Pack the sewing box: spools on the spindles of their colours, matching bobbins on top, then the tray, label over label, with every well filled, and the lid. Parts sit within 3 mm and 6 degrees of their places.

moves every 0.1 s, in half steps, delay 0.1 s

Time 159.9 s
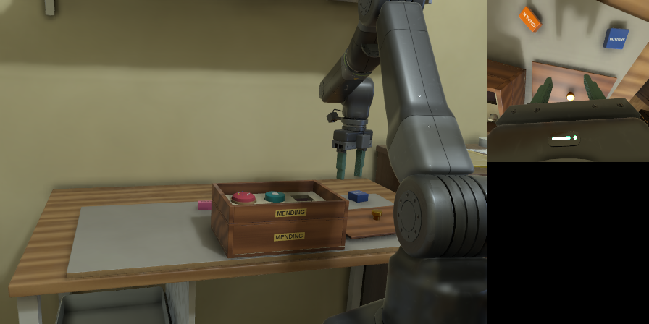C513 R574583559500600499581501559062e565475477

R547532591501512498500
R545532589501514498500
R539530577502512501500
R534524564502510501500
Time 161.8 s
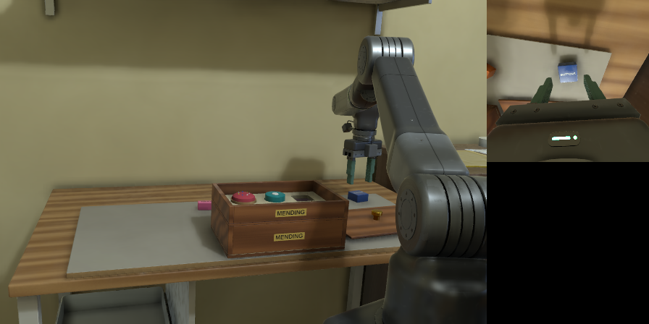C513 R588594587500600500588500548062e572503501

R500542497
R501542498
R500532497
R500520497
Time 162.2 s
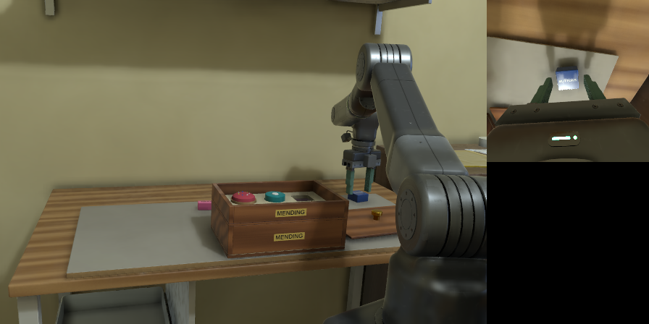C513 R588603587500600500588500548062e572507503

R500510497
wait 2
R500496497500500500476
R500498497
hold
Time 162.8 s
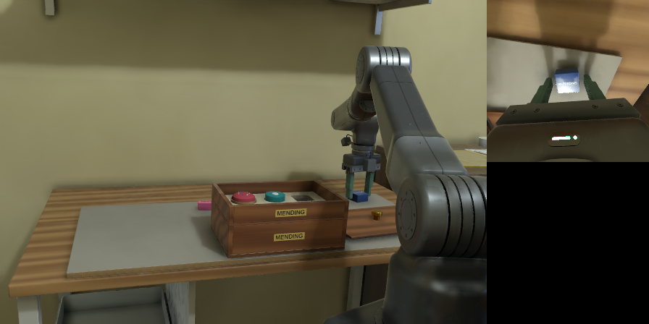C513 R588605587500600500588500548062e572508504

hold
hold
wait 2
R498498499500500500493
R498498499500500500504
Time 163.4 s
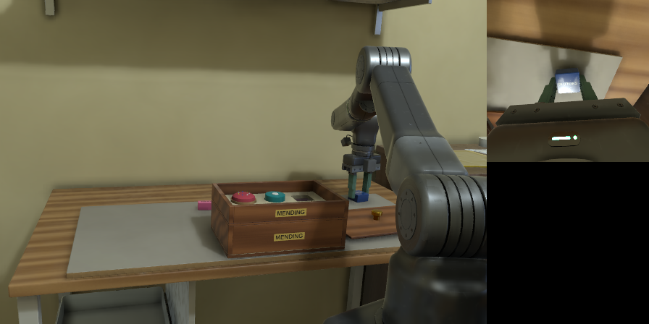C513 R588605587500600500588500548043e572508504

hold
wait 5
R496488492500500500490
R491474486
R482456471501502498500
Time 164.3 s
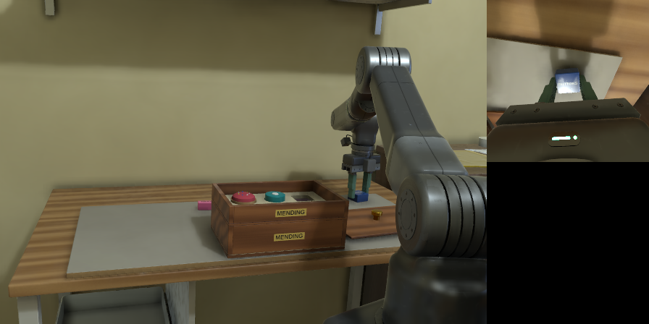C513 R588605587500600500588500548043e572508503

R470444457500504497500
R456436439500506497500
R446438426497506498500
R442440418497506498500
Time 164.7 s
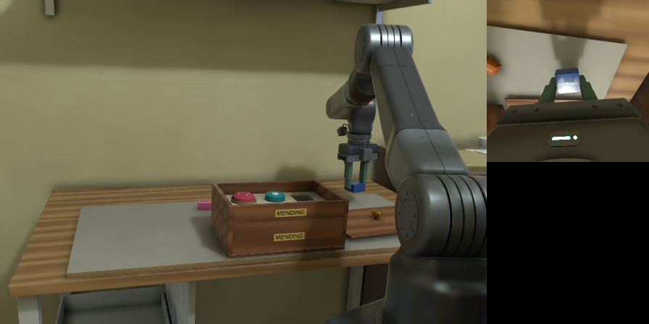C513 R582594579501600500589499545043e568495496

R440444417498508496500
R438446416498508496500
R438448413496508495500
R438454413496508495500
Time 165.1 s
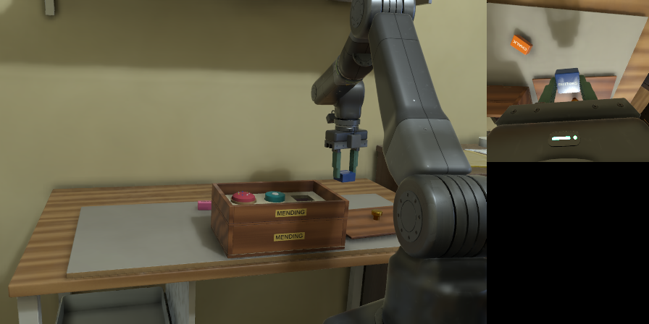C513 R569582562504600499591497540043e562479481

R436462412498508496500
R435472410497508498500
R433480409497508498500
R432490408498510496500
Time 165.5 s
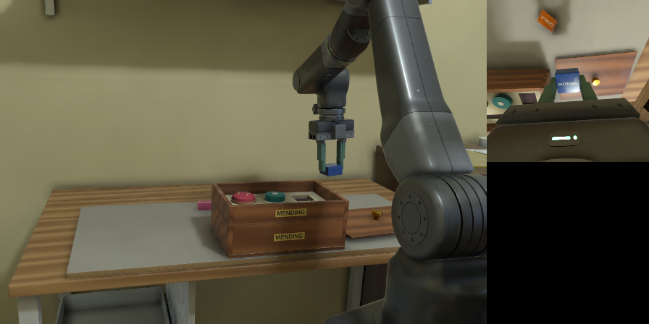C513 R556574543507600497593495535043e556468466

R433496406498510496500
R440502414498508496500
R448504426498506496500
R463504447497504498500
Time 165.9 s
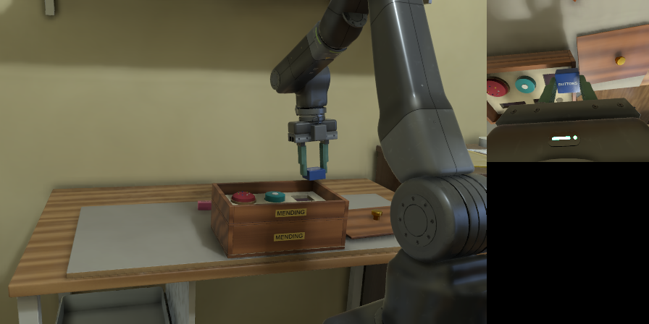C513 R542574524510599495595492529043e551462453

R475502466
R489502484
hold
hold
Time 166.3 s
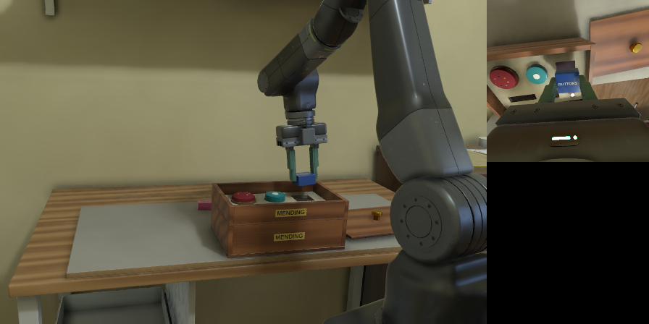C513 R536575517511599494596491527043e549460449

R501498498
hold
hold
R502500497
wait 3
R501516498501502498500
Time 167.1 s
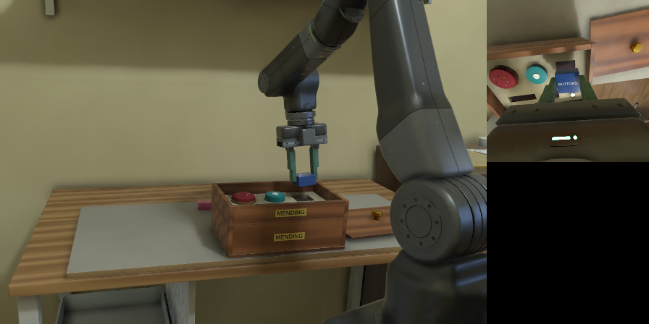C513 R536575516511599493596491527043e549460449

R501534498
R501540498
R500530500
R498518499
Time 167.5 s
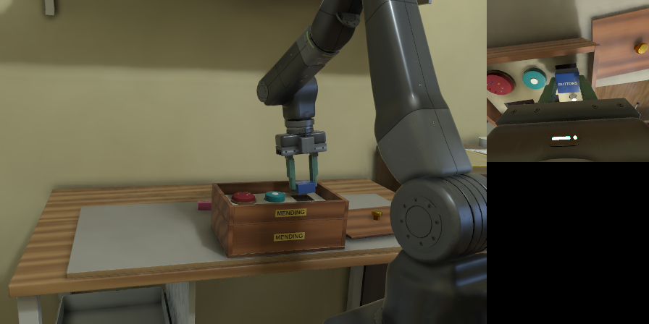C513 R536581517512599494596490526043e547462452

R497508500502500501500
R497504500504500505500
R500506500506500509500
R502508497508500513500
